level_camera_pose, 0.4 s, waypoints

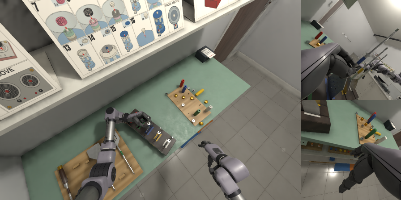R 331 779 9, 2 98 -20, -14 21 97, 96, tips 15 -12 123, 26 105 124, 5 106 125, -16 106 122, -40 102 103. L -11 681 165, 73 0 -69, -68 15 -72, 4, tips 16 -36 124, 21 -56 125, 5 -54 124, -12 -43 56, -28 -40 51. Base. Camera 851, 0 90 44, 100 0 0
R583695252502598480486521597096t500500500i500500500m500500500r500500500l500500500 L497670291573500431432515428004t500500500i500500500m500500500r500500500l500500500 B500500500

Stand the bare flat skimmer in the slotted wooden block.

L497676292573500431432515428000t501481493i499508497m500511494l500501500
